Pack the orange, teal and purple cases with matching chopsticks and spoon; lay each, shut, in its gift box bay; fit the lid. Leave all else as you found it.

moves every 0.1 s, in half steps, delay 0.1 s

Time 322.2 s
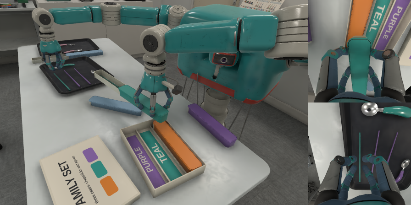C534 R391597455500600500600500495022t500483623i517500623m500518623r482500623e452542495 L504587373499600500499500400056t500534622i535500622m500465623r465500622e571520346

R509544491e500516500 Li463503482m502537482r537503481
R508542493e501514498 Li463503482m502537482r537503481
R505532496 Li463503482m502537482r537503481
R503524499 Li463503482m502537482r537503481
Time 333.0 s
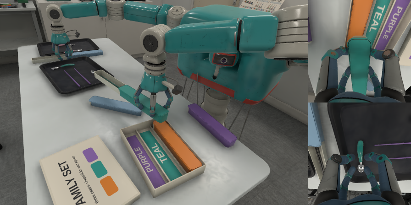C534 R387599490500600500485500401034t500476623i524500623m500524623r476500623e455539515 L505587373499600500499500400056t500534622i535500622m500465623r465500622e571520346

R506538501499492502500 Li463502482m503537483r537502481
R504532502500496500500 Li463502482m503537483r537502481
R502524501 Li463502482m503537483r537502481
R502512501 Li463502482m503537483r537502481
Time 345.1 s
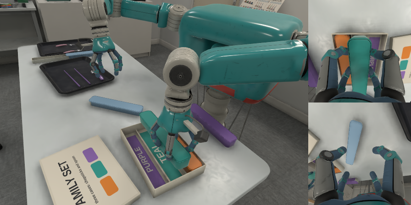C534 R463580417518597481571500571082t500452623i547500623m500548623r452500623e453534499 L518589335502600496472497404056t500534622i535500622m500465623r465500622e588523330

L498502499495500497500i463502482m504537483r536502482
L497510501488500493500i463502482m504537483r536502482
L497518505489502494500i463502482m504537483r536502482
L498522508495502497500i463502482m504537483r536502482
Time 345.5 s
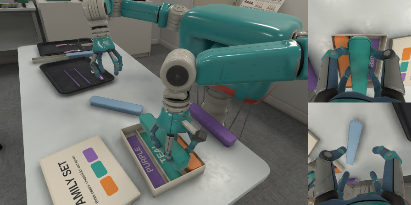C534 R463580417518597481571500571082t500452623i547500623m500548623r452500623e453534499 L517591334504600492472493404056t500534622i535500622m500465623r465500622e586523331

L500522509i463502482m504537483r536502482
L499520511i463502482m504537483r536502482
L501520507i463502482m504537483r536502482
L504518502i463502482m504537483r536502482
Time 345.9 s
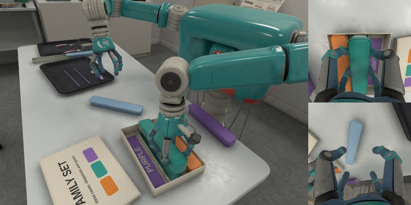C534 R463580417518597481571500571082t500452623i547500623m500548623r452500623e453534499 L517596336506599489471492405056t500534622i535500622m500465623r465500622e584525332

L503510499i463502482m504537483r536502482
Li463502482m504537483r536502482
Li463502482m504537483r536502482
Li463502482m504537483r536502482
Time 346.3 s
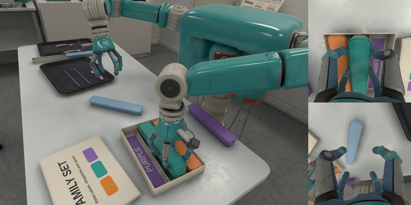C534 R463580417518597481571500571082t500452623i547500623m500548623r452500623e453534499 L517599336505599490471492405056t500534622i535500622m500465623r465500622e583527332

Ri501500500 Li463502482m504537483r536502482
Rt500496501i508500500m500504501r494500501 Li463502482m504537483r536502482
Rt500488502i521500499m500512502r479500499 Li463502482m504537483r536502482
Rt500482501i539500491m500519500r462500493 Li463502482m504537483r536502482
Rt500483500i536500489m500520499r463500489 Li463502482m504537483r536502482
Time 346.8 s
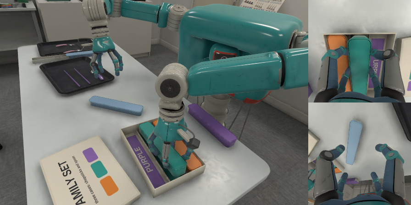C534 R463580417518597481571500571098t500444625i560500624m500556625r440500624e453534499 L517599336505599490471492405056t500534622i535500622m500465623r465500622e583527332

Rt500487498i527500487m500514498r473500487 Li463502482m504537483r536502482
Ri514500491r489500492 Li463502482m504537483r536502482
Rt500496499r494500495 Li463502482m505537483r536502482
Ri504500497r496500496 Li463502482m505537483r536502482
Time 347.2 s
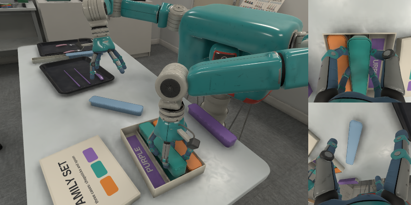C534 R463580417518597481571500571126t500428623i594500610m500572623r408500612e453534499 L517599336505599490471492405056t500534622i535500622m500465623r465500622e583527332

Rt500504500m500496500 Lt500480493i470502488m502529489r528502488
Rt500513500m500488500 Lt500493499i489501498m501511498r510501498
Lt500501500i501500500m500499500r499500500
Rt500510499m500490499 Lt500502500i502500500m500498500r499500500
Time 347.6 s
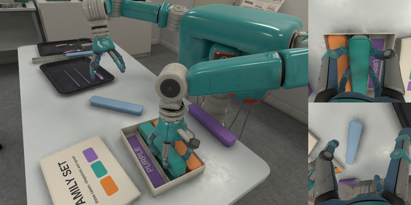C534 R463580417518597481571500571115t500436624i597500608m500564624r404500609e453534499 L517599336505599490471492405058t500536623i536500623m500464623r464500623e583527332

Rt500507500m500490500 Lt500502500i502500500m500497500r498500500
Rt500505500m500489500 Lt500503500i503500500m500497500r497500500
Rt500505500m500488500 Lt500506500i506500500m500494500r494500500
Rt500506500m500489500 Lt500507500i506500500m500494500r493500500
